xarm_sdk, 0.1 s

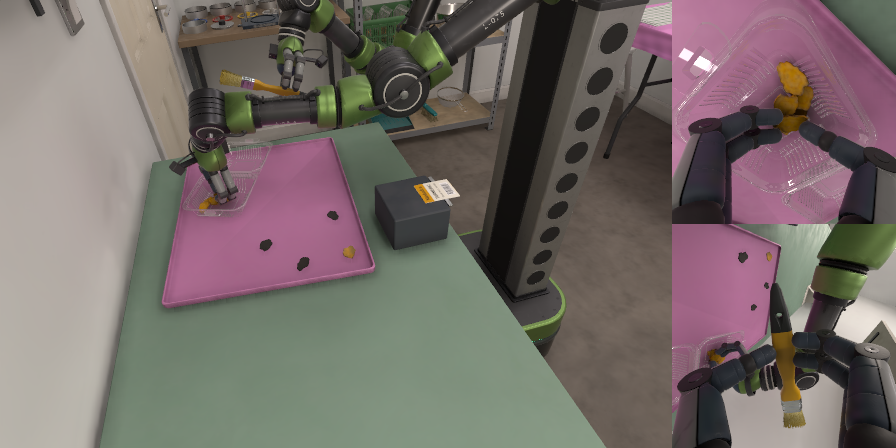R 573 32 1049, 23 90 -38, -28 44 86, 15, tips 0 -16 129, 12 16 130, -12 16 130. L 760 74 857, 0 0 -100, 40 -92 0, 16, tips 0 24 129, 12 -10 130, -12 -9 131. Base. Camera 663 900 1411, -14 -75 -64, -97 25 -7
right.set_servo_cartesian([572.7, 32.3, 1048.6, 114.1, 20.4, 174.8])
right.set_gripper_position(101)
right.move_thumb(0.0, -16.3, 128.6)
right.move_index(11.5, 16.0, 129.9)
right.move_middle(-11.5, 15.6, 130.0)
left.set_servo_cartesian([760.1, 74.3, 857.2, 179.8, 0.0, 23.5])
left.set_gripper_position(105)
left.move_thumb(0.0, 23.6, 129.3)
left.move_index(11.5, -9.7, 130.3)
left.move_middle(-11.5, -8.5, 131.1)
base.move(0.0, 0.0, 0.0)

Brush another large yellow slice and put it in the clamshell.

right.set_gripper_position(1)
right.move_thumb(0.0, -4.5, 122.0)
right.move_index(11.5, 5.8, 124.8)
right.move_middle(-11.5, 6.5, 124.9)
left.set_servo_cartesian([760.3, 74.6, 856.1, 179.9, -0.1, 23.5])
left.set_gripper_position(88)
left.move_thumb(0.0, 21.6, 128.3)
left.move_index(11.5, -13.7, 130.3)
left.move_middle(-11.5, -13.6, 130.1)
base.move(-0.2, 0.0, 0.0)
